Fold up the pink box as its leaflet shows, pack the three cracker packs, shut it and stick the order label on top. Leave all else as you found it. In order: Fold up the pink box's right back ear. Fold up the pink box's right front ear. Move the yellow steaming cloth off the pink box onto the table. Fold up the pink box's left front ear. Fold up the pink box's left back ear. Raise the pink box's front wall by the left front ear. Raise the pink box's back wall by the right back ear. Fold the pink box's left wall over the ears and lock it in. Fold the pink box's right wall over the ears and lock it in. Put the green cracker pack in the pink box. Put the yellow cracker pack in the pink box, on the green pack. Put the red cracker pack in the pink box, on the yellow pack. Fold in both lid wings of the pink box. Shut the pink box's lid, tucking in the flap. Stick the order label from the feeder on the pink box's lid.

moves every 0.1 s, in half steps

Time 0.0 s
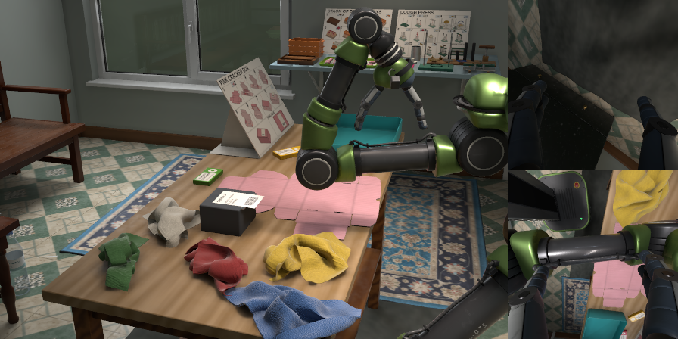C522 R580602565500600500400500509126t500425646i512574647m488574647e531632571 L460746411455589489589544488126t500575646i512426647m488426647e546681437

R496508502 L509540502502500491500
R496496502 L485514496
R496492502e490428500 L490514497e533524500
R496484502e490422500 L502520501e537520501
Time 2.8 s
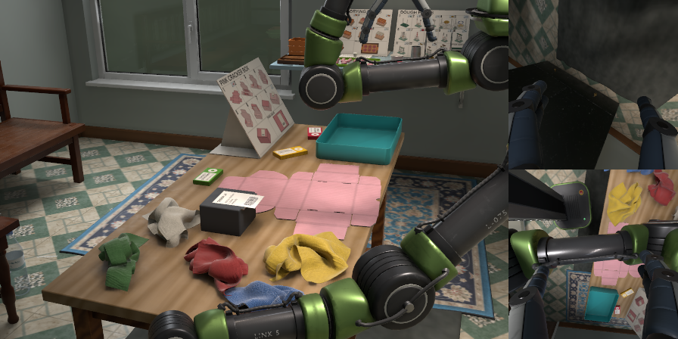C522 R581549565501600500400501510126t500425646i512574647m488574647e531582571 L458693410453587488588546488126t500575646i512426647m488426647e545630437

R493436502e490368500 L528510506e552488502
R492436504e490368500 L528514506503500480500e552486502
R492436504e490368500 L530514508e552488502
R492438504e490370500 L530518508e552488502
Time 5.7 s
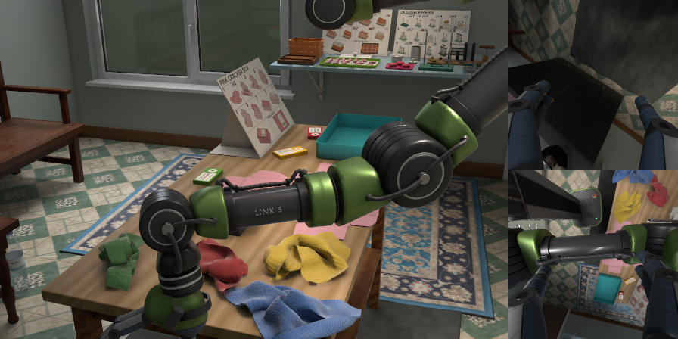C522 R580501566519598498402519510118t500432646i512567647m488567647e532538572 L458644414450585488586550493118t500569646i512433647m488433647e545579438

R425474523484504387500t500511499i500489499m500489499 L532588580518470493500t500489500i500511500m500511500
R405482525483504381500t500510499i500490499m500490499 L528584582519470495500t500489500i500511500m500511500
R388498527481504380500t500511500i500489500m500489500 L525580582519470495500t500489500i500511500m500511500
R362522532481504377500t500512500i500488500m500488500 L526578581521468496500t500489500i500511500m500511500
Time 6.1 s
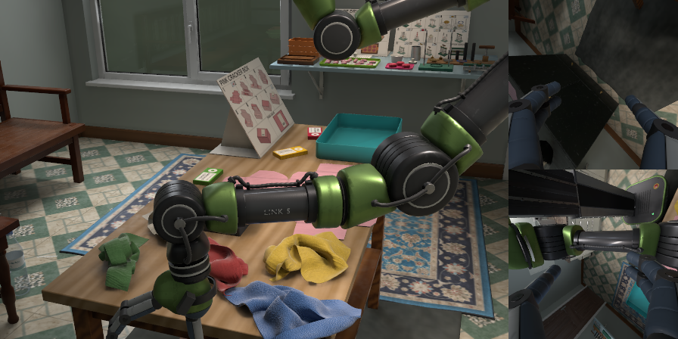C522 R568498569573568489432573508091t500445645i512553647m488553647e538555573 L458645425445582487582556511091t500555646i512447647m488447647e549585442

R342552538481504374500t500513500i500487500m500487500 L523574581521468496500t500490500i500511500m500511500
R333582543479504373500t500512500i500488500m500488500 L526572581522468494500t500489500i500511500m500511500
R331602546479504373500t500512500i500488500m500488500 L523568581520468493500t500489500i500511500m500511500
R332600548479504370500t500512500i500488500m500488500 L526566581522470491500t500489500i500512500m500512500
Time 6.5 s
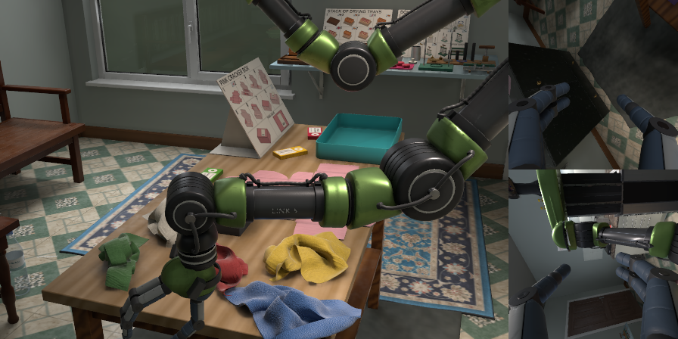C522 R548507574598510483489599499062t500460645i512539647m488539647e549572573 L458645437442581486575559530065t500542646i512459647m488459647e553588446

R333588546477502369500t500512500i500488500m500488500 L527564579522470491500t500489500i500512500m500512500
R329578548476502368500t500512500i500488500m500488500 L530562579522470491500t500488500i500512500m500512500
R323576550476502368500t500512500i500488500m500488500 L530560576523470490500t500487500i500512500m500512500
R313584556474502366500t500504499i500497499m500497499 L531558577523470490500t500497499i500502499m500502499
